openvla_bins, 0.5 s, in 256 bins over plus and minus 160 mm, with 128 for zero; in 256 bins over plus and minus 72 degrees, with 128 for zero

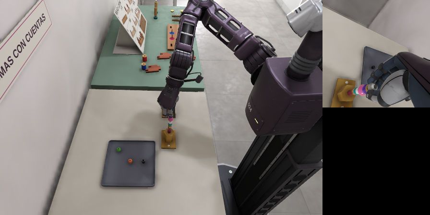R 38 17 855, 4 57 82, -49 73 -48, 7, tips 11 28 104, 20 48 106, 5 48 105, -8 34 49, -18 33 44. Base. Camera 832, 3 -67 -74

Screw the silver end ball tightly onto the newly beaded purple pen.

128 129 128 127 152 154 0 128 127 128 128 128 128 128 128 128 127 129 127 128 129 128 128 128 128
